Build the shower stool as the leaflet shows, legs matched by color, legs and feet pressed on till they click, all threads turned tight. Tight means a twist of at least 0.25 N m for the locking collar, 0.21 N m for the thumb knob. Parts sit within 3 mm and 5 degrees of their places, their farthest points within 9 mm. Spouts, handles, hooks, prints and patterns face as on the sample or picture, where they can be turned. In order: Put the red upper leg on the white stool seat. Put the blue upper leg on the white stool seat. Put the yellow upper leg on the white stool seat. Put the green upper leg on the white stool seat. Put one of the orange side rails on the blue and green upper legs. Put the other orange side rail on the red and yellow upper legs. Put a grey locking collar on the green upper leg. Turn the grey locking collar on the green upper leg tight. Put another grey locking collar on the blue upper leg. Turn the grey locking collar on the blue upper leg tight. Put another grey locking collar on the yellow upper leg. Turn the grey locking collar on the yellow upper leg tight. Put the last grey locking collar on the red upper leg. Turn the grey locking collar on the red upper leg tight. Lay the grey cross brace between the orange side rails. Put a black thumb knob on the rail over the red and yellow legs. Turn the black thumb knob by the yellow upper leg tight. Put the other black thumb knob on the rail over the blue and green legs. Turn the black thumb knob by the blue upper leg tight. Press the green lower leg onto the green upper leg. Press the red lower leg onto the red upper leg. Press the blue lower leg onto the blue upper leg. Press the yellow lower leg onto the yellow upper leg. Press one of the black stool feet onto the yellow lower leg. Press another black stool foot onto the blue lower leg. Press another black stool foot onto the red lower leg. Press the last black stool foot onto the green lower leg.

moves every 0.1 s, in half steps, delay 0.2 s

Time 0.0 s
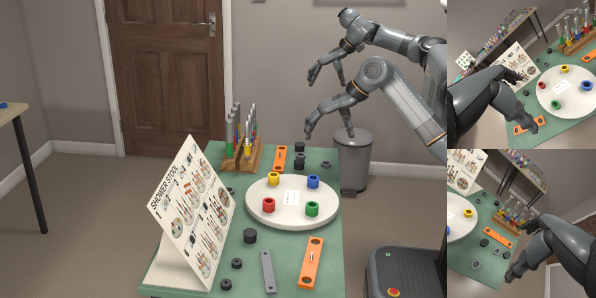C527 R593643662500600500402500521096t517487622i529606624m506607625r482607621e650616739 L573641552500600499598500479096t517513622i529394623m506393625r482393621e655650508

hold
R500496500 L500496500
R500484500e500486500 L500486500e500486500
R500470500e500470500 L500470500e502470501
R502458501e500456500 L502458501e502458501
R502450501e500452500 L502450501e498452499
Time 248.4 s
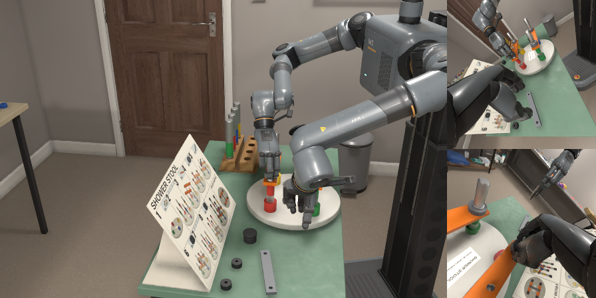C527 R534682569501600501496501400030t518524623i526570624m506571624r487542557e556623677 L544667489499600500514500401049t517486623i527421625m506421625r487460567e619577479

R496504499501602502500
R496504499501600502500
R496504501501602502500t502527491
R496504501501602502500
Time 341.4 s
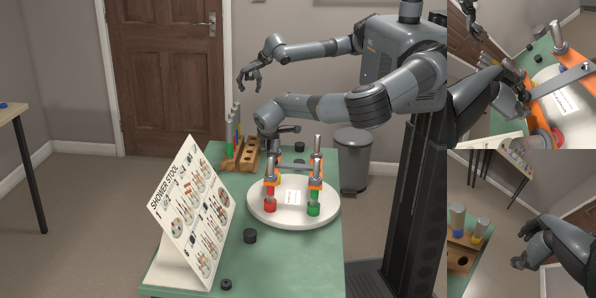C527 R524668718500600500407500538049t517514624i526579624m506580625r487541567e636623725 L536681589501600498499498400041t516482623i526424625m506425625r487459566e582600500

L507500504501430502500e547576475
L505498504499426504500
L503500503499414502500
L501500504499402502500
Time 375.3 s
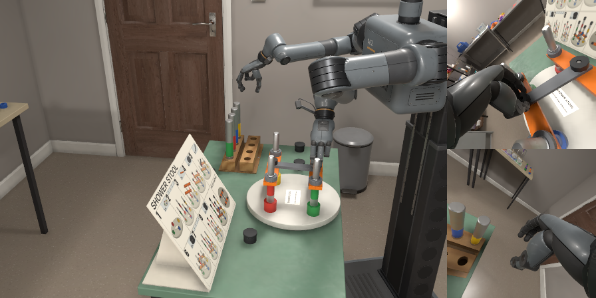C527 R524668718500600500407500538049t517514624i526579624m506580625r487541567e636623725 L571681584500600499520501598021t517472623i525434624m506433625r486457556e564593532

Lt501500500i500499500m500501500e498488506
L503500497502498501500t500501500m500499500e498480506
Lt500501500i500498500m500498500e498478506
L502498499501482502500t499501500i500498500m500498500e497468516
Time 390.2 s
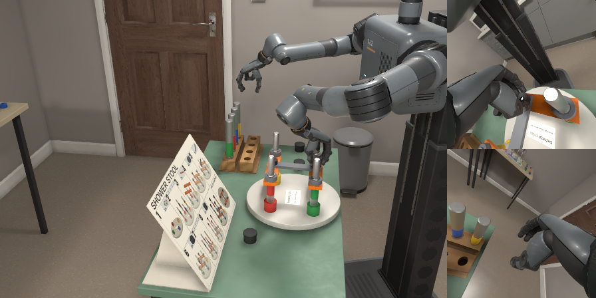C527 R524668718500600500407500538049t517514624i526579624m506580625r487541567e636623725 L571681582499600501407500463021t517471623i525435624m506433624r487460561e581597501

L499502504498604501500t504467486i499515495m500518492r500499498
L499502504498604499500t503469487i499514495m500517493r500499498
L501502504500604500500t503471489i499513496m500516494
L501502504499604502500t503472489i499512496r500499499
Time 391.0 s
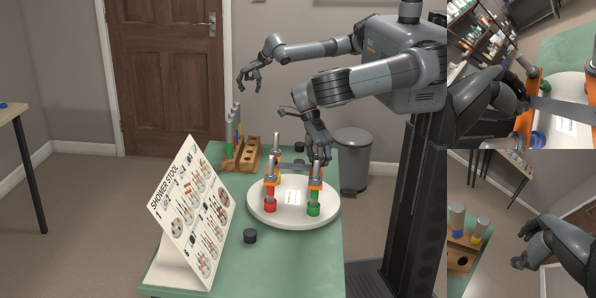C527 R524668718500600500407500538049t517514624i526579624m506580625r487541567e636623725 L571681583500600500462500592021t517472623i525435624m506433624r487458557e566598527

L504502501500568500500
L504502499500536500500
hold
hold
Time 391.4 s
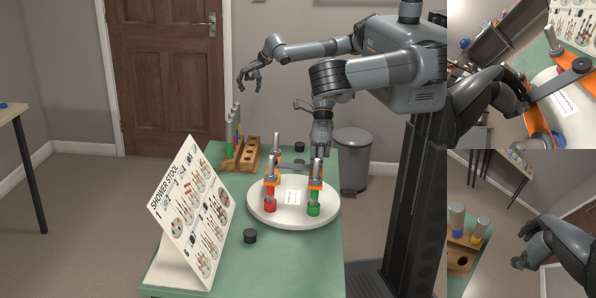C527 R524668718500600500407500538049t517514624i526579624m506580625r487541567e636623725 L571681584500600499518501598021t517472623i525435624m506433624r486457556e564594531

L502500499t501483495i499507498m500509497e499492504
Lt500497500i500501500m500502500e498484508
L504498499501500502500t500501500i500499500m500499500e496480505
L502498499502496501500t500501500i500498500m500499500e498474512
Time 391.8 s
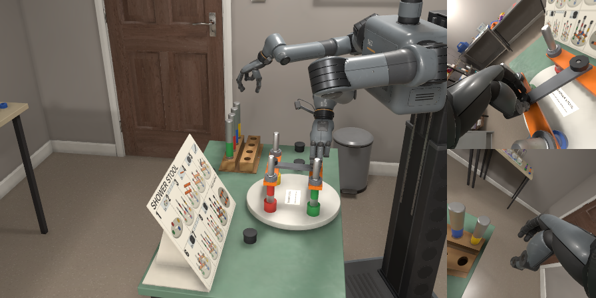C527 R524668718500600500408500538049t517514624i526579624m506580625r487541567e636623725 L571681584500600499519501598022t517472623i525434624m506433625r486457556e564593532

L501500498502472501500t500501500i500498500m500498500e498470520
L501500498502442501500t500502500i500498500m500498500
L498498499501420502500t500507499i501493500m500493499r500501503
L497500497500406500500t500507500m500494500r500501505e505520476
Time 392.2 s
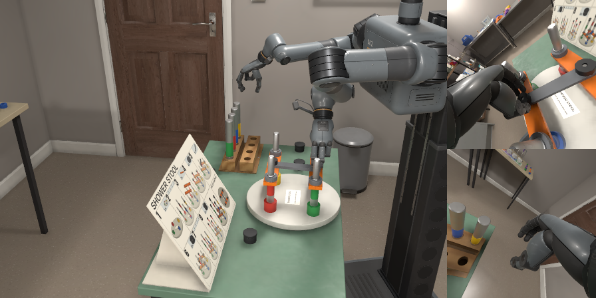C527 R524668718500600500407500538049t517514624i526579624m506580625r487541567e636623725 L571681584499600500505500600027t517475623i525432624m506431625r486457556e564587535

L497500497500402500500m500496500r500501505
L501500498502402501500r500501506
L501500498502402501500r500501505
L501500498500402500500i500499500r500501504
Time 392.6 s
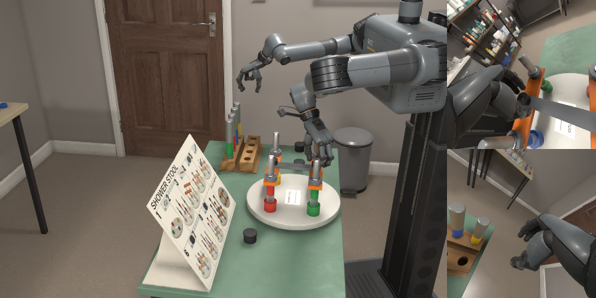C527 R524668718500600500407500538049t517514624i526579624m506580625r487541567e636622725 L571681583499600500439499579040t517482623i526425624m506425625r487459561e565591530

L501500496501402498500
L501500496502402501500
L503500497502402501500
L505500497502402501500e547496429
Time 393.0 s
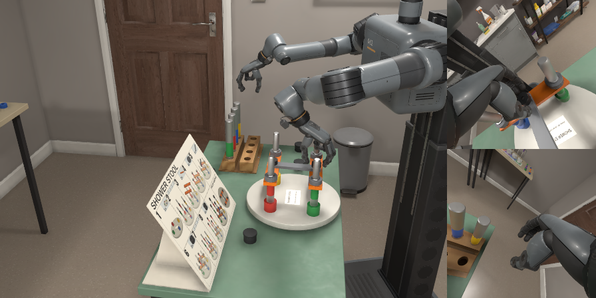C527 R524668718500600500407500538049t517514624i526579624m506580625r487541567e636622725 L571681583499600500401500517041t517482623i526425624m506425625r487460566e570595517

L502500499502402501500
L502500499502402501500e556484433
L504502499502400501500
L502500499502404501500
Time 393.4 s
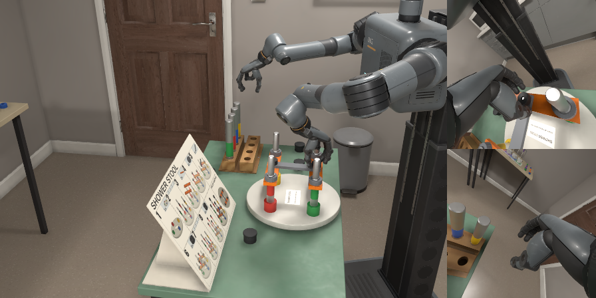C527 R524668718500600500408500538049t517514624i526579624m506580625r487541567e636622725 L571681582499600500416499445041t517482623i526424624m506425625r487460566e580594502

L504498499502414501500e553474458
L506498502502432501500
L503498503502462501500
hold
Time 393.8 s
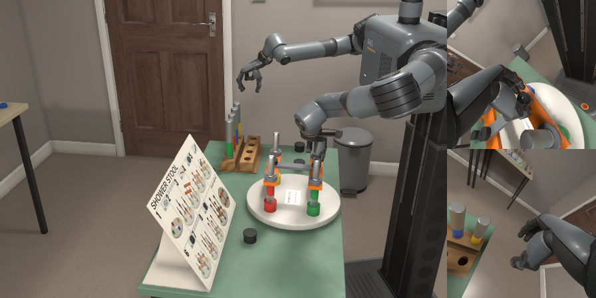C527 R524667718500600500407500538049t517514624i526579624m506580625r487541567e636623725 L572681582499600499470499405041t517482623i526424624m506425625r487460566e592590490

L499500502500498500500
L500500500
hold
hold
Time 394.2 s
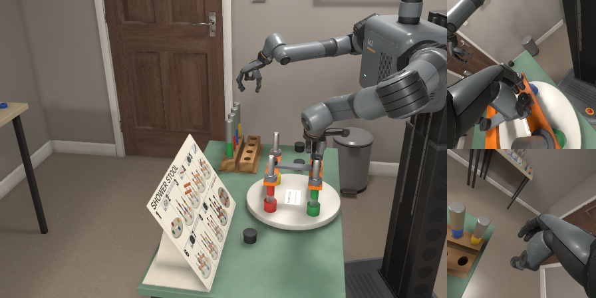C527 R524668718500600500407500538049t517514624i526579624m506580625r487541567e636623725 L572681583500600500481500402041t517482623i526424624m506425625r487460566e595589488

hold
hold
L501500498
hold
hold
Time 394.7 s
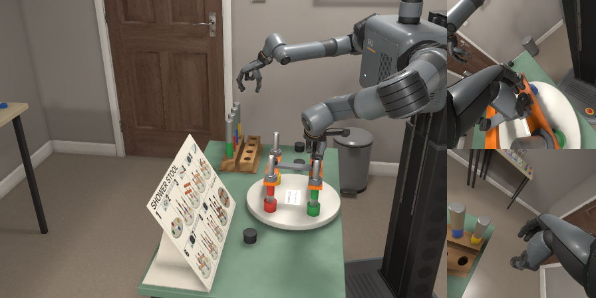C527 R524668718500600500407500538049t517514624i526579624m506580625r487541567e636623725 L572681582499600500481500402041t517482623i526424624m506425625r487460566e595589488

hold
hold
L499502502500502500500t500495500i500504500m500506500
L498502501500508500500t500489500i499510500m500511500
L498502501500514500500t500488500i499511500m500511500
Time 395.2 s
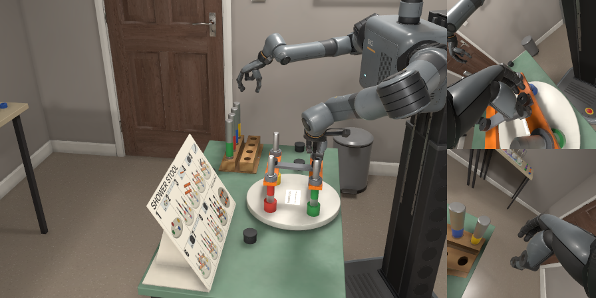C527 R524668718500600500407500538049t517514624i526579624m506580625r487541567e636623725 L572681582499600500481500402041t517482623i526424624m506425625r487460566e595589488

L498502501500518500500t500495500i500504500m500502500
L498502499500534500500t500501500i500499500m500502499
L496502499499556502500t501484495i500507498m500509496r500500499
L496502499498576499500t503468488i499516495m500517493r500500497
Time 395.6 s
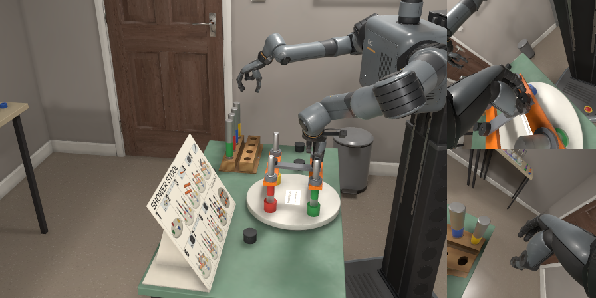C527 R524668718500600500407500538049t517514624i526579624m506580625r487541567e636623725 L572681583499600500472500404025t517475624i525433625m506433625r487460566e593589489

L496502499498592499500t504462483i498520493m500521491
L496500501498600499500t504460480i498522492m500522490r500500497
L496500501498604499500t504461481r500500497
L496502501500604500500t504463483i498521493m500521491r500500497
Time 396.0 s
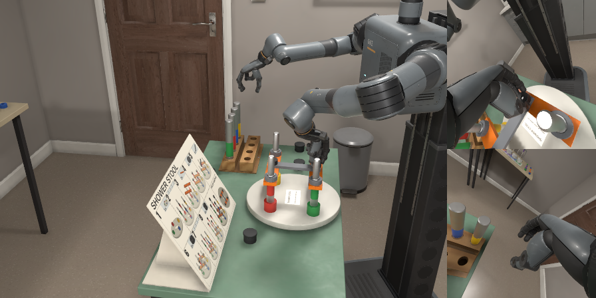C527 R524668718500600500407500538049t517514624i526579624m506580625r487541567e636623725 L571681582499600500426499432022t518472623i525433624m506433624r487460564e584594497

L498502501499602502500t504466485i498519494m500520492r500500497
L498502501498602501500t503469487i499518494m500518492r500500497
L497502503498604501500t503472489i499516495m500517493
L497502503499604502500t502474491i499515496m500515494r500499498
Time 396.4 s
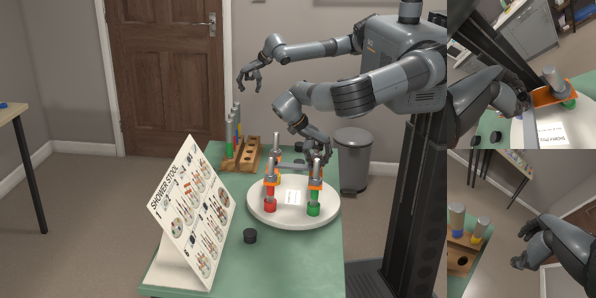C527 R524668718500600500407500538049t517514624i526579624m506580625r487541567e636623725 L571681583500600501400500503022t517471623i525433624m506433625r487460560e573598511

L497502503499604502500t502476491i499514496
L497502503499604502500t502477492m500514495r500499499
L497502503499604502500i499513496r500498499
L497502503499602502500t502476491i499514495m500515494
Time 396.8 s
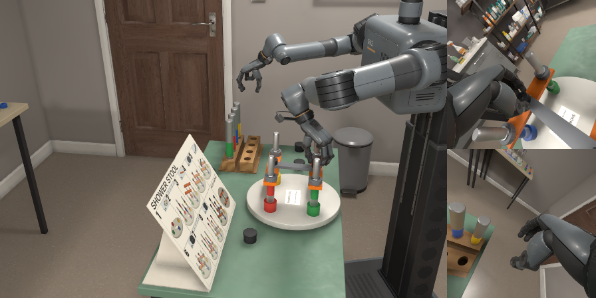C527 R524668718500600500407500538049t517514624i526579624m506580625r487541567e636623725 L571681583500600500431500572022t517472623i525433625m506433625r487459557e567598525

L498502501501592502500
L499502502501578502500t503474491i499514496
L499502502499548502500t504470488i499515495m500517493
L498502501500518500500t504468487i499516495
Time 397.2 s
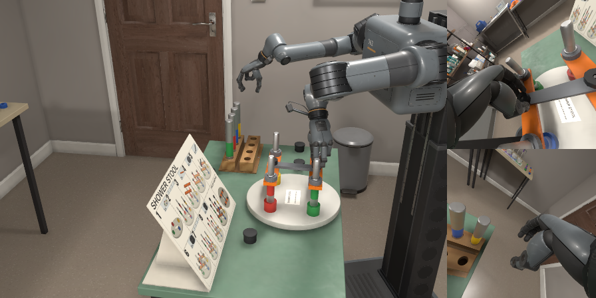C527 R524668718500600500407500538049t517514624i526579624m506580625r487541567e636623725 L571681584500600500498500600022t516472623i525434624m506433625r486457556e565595531

L498502501
L498500501502500501500
hold
L500500500500500500500t504475491i499513496m500514494
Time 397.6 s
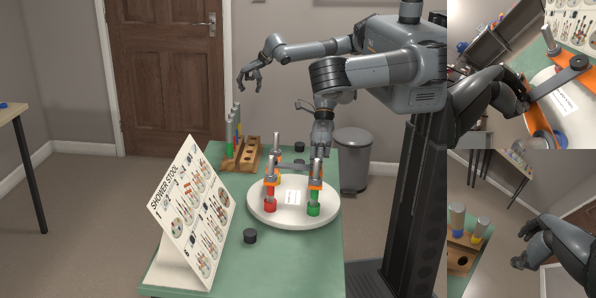C527 R524668718500600500407500538049t517514624i526579624m506580625r487541567e636623725 L571681584500600499520501598022t516472623i525434624m506433625r486457556e564593532

Lt501490498i500505499m500506499
L498500501502498501500t500501500i500499500m500499500e498482506
L498498501i500499500m500499500e498476512
L498498501501496502500t500501500i500498500m500499500e498480512
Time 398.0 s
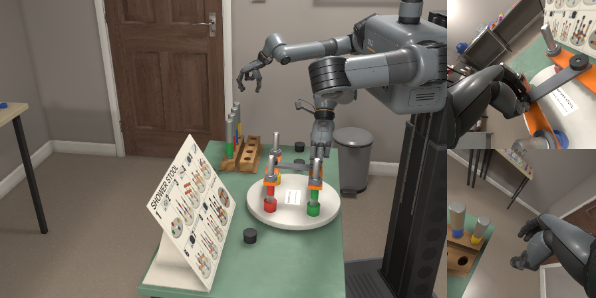C527 R524668718500600500407500538049t517514624i526579624m506580625r487541567e636623725 L571681584500600499520501598023t516473623i525433624m506433625r486457556e564593532

L498498501499472502500t500502500i500498500m500498500e499498504
L498498499500446500500t500505500i500495500m500495500r500500501
L497502497500422500500t500507500i501494500m500493499r500501505
L499502496502406501500t501506500r500501505
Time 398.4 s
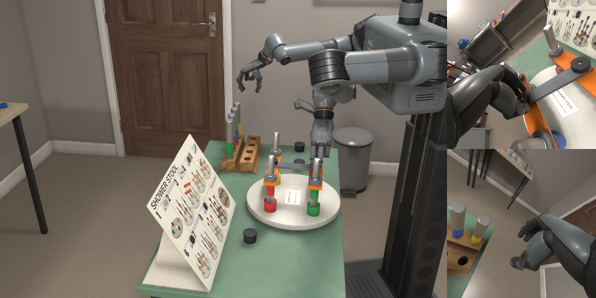C527 R524668718500600500407500538049t517514624i526579624m506580625r487541567e636623725 L571681584499600500512500599028t516475623i526431624m506430625r486457556e564589534

L501500496502402501500m500498499r500501505
L501500496500402500500r500501505e512516462
L501500498501402498500m500501500r500501504
L501500498502402499500r500501503
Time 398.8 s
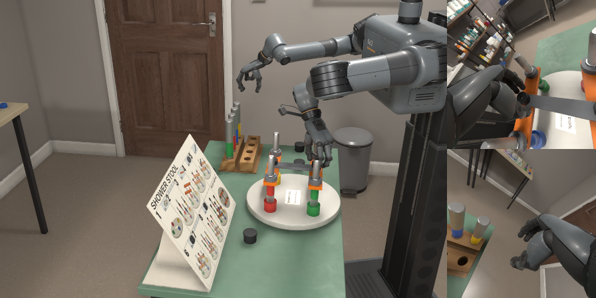C527 R524668718500600500407500538049t517514624i526579624m506580625r487541567e636623725 L570681583499600500448499586041t517482623i526425624m506424624r487458562e565595528

L501500496502402501500
L501500496500402500500
L503500497500402500500
L504500499502402501500
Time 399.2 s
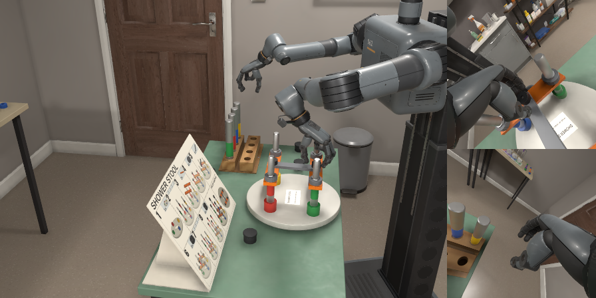C527 R524668718500600500407500538049t517514624i526579624m506580625r487541567e636623725 L570681583499600500404499528041t517482623i526425624m506424624r487460566e570598517

L504500499502402501500e554490426
L502500499502402501500
L502500499502402501500
L504500499502402501500
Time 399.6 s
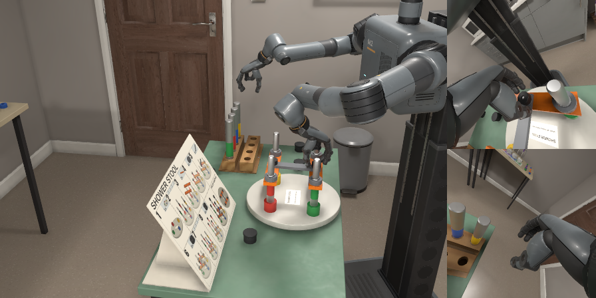C527 R524668718500600500407500538049t517514624i526579624m506580625r487541567e636623725 L571681583499600499411499455041t517482623i526425624m506424624r487460566e580598501

L506500500502412501500e555476456
L506500502502428501500
L503498503502458501500
hold
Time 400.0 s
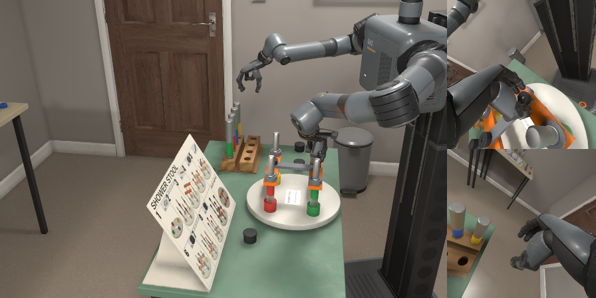C527 R524668718500600500407500538049t517514624i526579624m506580625r487541567e636623725 L571681582500600499463499407041t517482623i526425624m506424624r487460566e593594489

hold
hold
Lt500499500i500502500m500502500
L500500500500504500500t500493500i499507500m500507500
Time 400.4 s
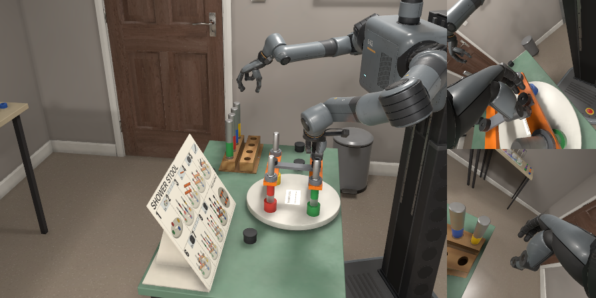C527 R524668718500600500407500538049t517514624i526579624m506580625r487541567e636623725 L572681583500600500481500402041t517482623i526425624m506424624r487460566e597593487

L500500500500510500500t500489500i499511500m500511500
L498500499500516500500t500489500i499510500m500510500
L498502499500522500500t501493499i500503499m500503499
L498502499498542501500t502478493i499509497m500509496r500500498
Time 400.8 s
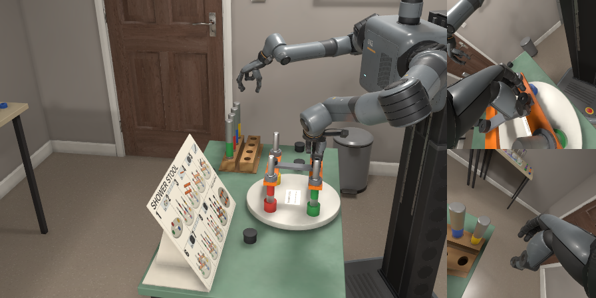C527 R524668718500600500407500538049t517514624i526579624m506580625r487541567e636623725 L572681583500600500477500403028t517476623i526431625m506431624r487460566e596593487

L496502499498564501500t504463484i499518493m500516492r500500497
L498502499500584500500t504461481i498521492m500519491r500500497
L498500499501598498500t504460480i498524491m500521490r500500497
L498500501498602499500t504461481r500500497
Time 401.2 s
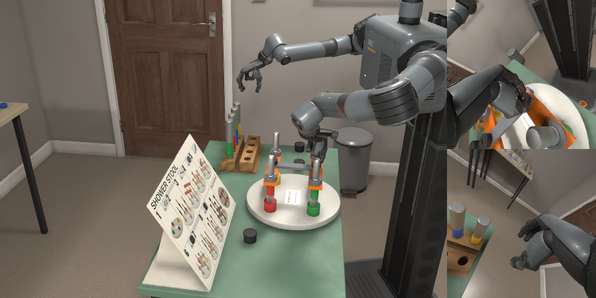C527 R524668718500600500407500538049t517514624i526579624m506580625r487541567e636623725 L571681582499600499448499414022t518472623i525433624m506433624r487460564e590595491

L498502501498604501500t505463483i498523492m500521491r500500497
L498502501498604501500t504465485i498521493m500519492r500500497
L498502501498602499500t504468486i498520493m500518492
L497502503498602499500t504470488i499518494m500517493r500499498
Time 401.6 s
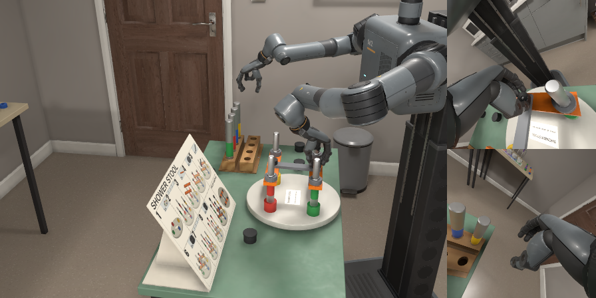C527 R524668718500600500407500538049t517514624i526579624m506580625r487541567e636623725 L571681582499600501404499473022t517471623i525433624m506433624r487460561e578600504

L497502503498604501500t503472490i499517495m500515494r500499498
L498502501499604502500t503474490i499516495
L498502501499604502500t503475491r500499499
L498502501499604502500m500514494
